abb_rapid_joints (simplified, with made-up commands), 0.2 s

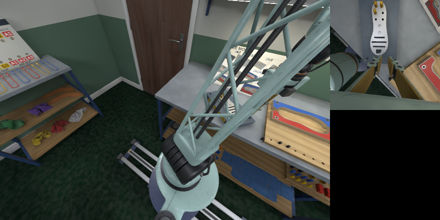R joints 114 13 134 3 33 -68, -159 -450 110, 2 -1 -100, -75 -66 -1, 25. Torso joints 21. Base. Camera 23 147 595, 36 -52 -77, -83 -56 0
MoveAbsJ [113.8,13.5,133.9,2.9,32.5,-67.9], v10, fine, tool0;
g_MoveTo 24.6;
Set_torso [20.5];
Set_base [0.0,0.0,0.0];

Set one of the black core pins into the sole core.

MoveAbsJ [118.8,13.4,134.1,0.0,32.4,-70.3], v300, fine, tool0;
